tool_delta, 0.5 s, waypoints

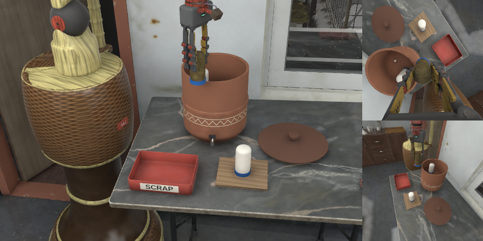R 28 546 1166, 0 100 2, -71 1 -71, 46. Camera 890, -2 55 84, 100 4 0

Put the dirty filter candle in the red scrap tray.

R511637633499500547491
